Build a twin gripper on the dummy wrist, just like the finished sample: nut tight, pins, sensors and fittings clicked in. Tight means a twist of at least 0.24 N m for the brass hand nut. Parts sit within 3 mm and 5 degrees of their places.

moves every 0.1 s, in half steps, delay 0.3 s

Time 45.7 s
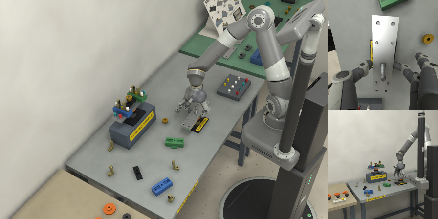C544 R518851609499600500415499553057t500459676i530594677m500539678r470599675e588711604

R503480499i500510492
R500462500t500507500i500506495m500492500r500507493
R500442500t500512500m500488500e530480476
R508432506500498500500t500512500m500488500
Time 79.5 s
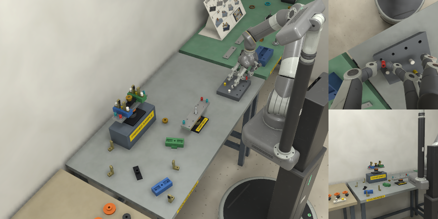C544 R596852682500600500412500452008t500484675i530603673m500515678r470603673e636718617

R419462412497482501500
R417466411497478501500
R418470409497476501500e471474457
R419472407497476501500e474478460
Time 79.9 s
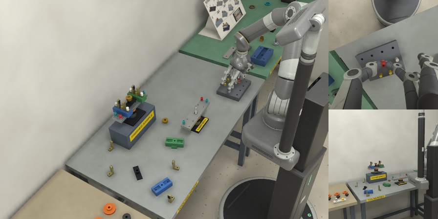C544 R582844666500600500418500443008t500484675i530600675m500515678r470600675e630711609

R418474409497476503500
R416478408497476503500
R416480408497476503500
R416482408497474503500
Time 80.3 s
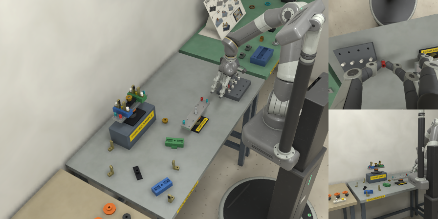C544 R562837644499600499431499428008t500484675i530600675m500515678r470599675e621704596

R417484406497474503500
R416486408497476501500
R414490407497476501500
R414496407497478503500e463512530
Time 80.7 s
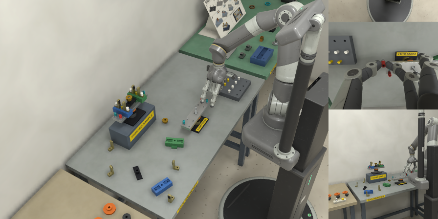C544 R546833626499600498444498417008t500484675i530600675m500515678r470599675e615702592

R416502408497480503500e456518540
R421510412497482501500e446526544
R425518417497484501500e437528540
R437526430498486504500e438526532
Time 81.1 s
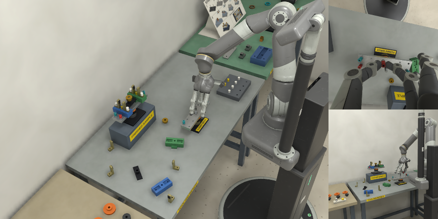C544 R525832603499600497461496408008t500484675i530600675m500515678r470599675e604704596

R453534448498490504500e441526524
R471534467499494502500
R485526485
R494514493
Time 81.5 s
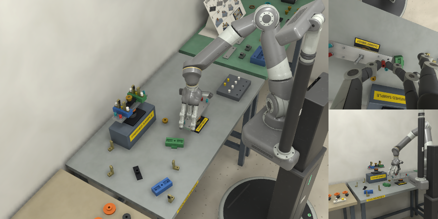C544 R511837587499600496470495405008t500484675i530600675m500515678r470599675e590710603

hold
hold
hold
hold
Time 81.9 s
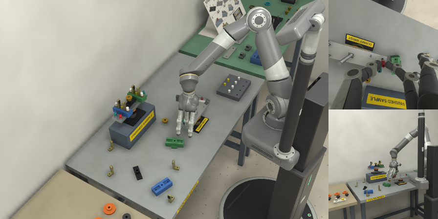C544 R508841585499600495471495404008t500484675i530600675m500515678r470599675e586712605

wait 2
R501502503497498501500
R503504503496498500500
R501506503
R500506500
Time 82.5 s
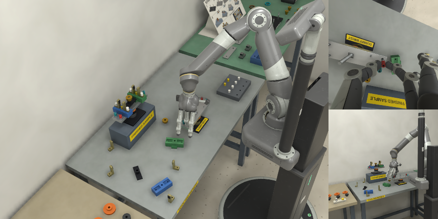C544 R509841585498600495472494404008t500484675i530600675m500515678r470599675e586712605

R501506498
R500506500
R499504502
R499504502
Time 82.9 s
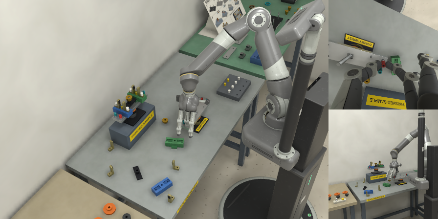C544 R509843585499600493472493404008t500484675i530600675m500515678r470599675e586713606

R500502500
R501502498
R501504498
R500504500
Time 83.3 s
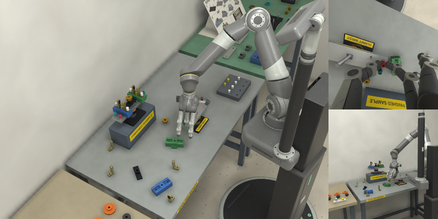C544 R509844585499600493472493404008t500484675i530600675m500515678r470599675e585713607

R500504500
R500504500
R500504500
hold
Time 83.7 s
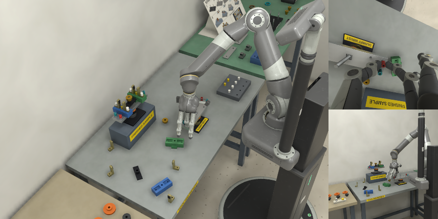C544 R509844585498600494472493404008t500484675i530600675m500515678r470599675e585713607

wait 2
R500498500t500506498m500490496
Rt500501500m500499500
R500498500t500498500m500501500
Rt500497500m500502500
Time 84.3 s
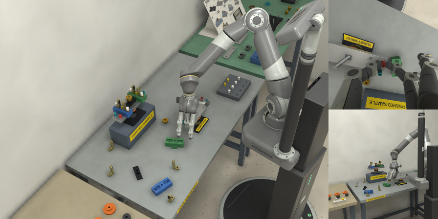C544 R509845585499600493472493404008t500484675i530600675m500515678r470599675e584714607

Rt500496499m500503499
Rm500503500
Rt500497500i500505497r500505497
R502498501i500514491m500502500r500514491
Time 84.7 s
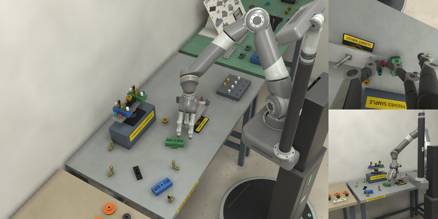C544 R509845585498600493472493404014t500481676i530600675m500518678r470599675e585714607

R502494501t500498501i500515490r500519487
R500486500i500515489m500501500
R500480500i500513490r500512491
R500474500500502500500t500495500m500504500r500508494
